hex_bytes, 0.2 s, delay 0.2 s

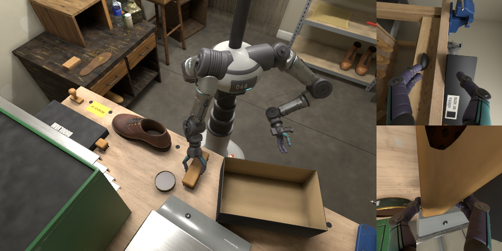R 30 790 351, 3 78 -62, 97 -17 -17, 45, tips 0 -30 96, 8 28 96, -8 25 97. L 426 853 484, 14 5 -99, 1 -100 -5, 50, tips 0 31 96, 8 -31 97, -8 -30 97. Camera 1705, 1 82 57, 100 -1 0

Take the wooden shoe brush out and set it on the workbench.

8008008008008008006AF80079580C80084E80080085480D80080080080080080063E800800800800800800800800800
